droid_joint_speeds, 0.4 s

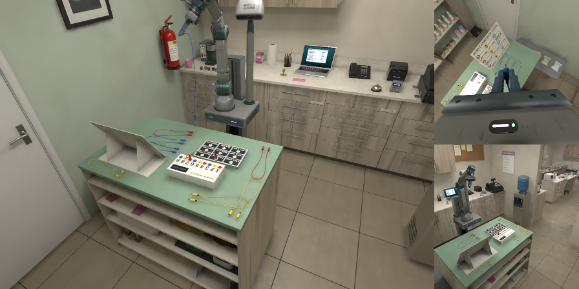R joints -19 -6 -7 60 -37 103 -132, 399 -67 690, 39 -51 -77, -79 -61 -1, 11. Torso joints 570. Base. Camera 1626 830 996, -70 -41 -58, -47 88 -6

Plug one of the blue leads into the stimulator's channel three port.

[0.00, 0.00, 0.00, 0.00, 0.00, 0.00, 0.00, 1.00, 0.000, 0.000, 0.000, 0.000]
